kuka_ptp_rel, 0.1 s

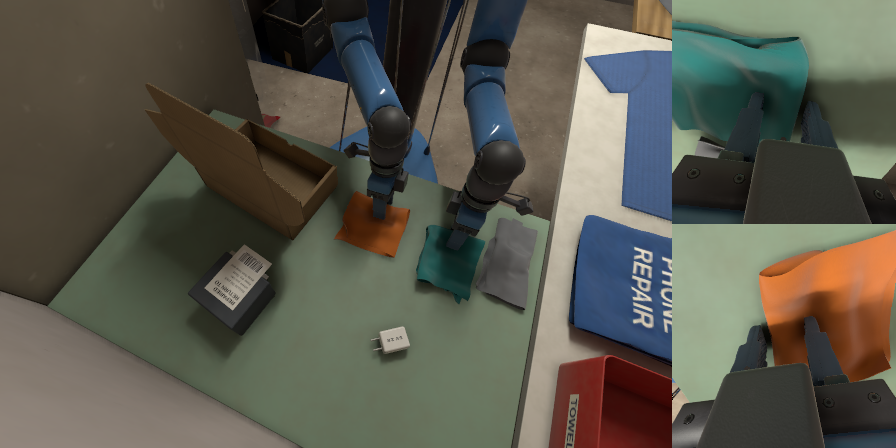R joints -40 34 56 0 -80 -51, 533 167 18, 14 11 -98, 99 2 14, 40. L joints 17 13 89 2 -93 -104, 533 345 17, 15 0 -99, -99 -4 -15, 40. Torso joints 688. Base. Camera 944 262 702, -41 -23 -88, -44 90 -2

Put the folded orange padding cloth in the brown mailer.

R: PTP_REL {A1 0.01, A2 0.14, A3 -0.39, A4 0.01, A5 0.23, A6 -0.01}
L: PTP_REL {A1 0.01, A2 0.05, A3 -0.31, A4 0.00, A5 0.24, A6 -0.02}
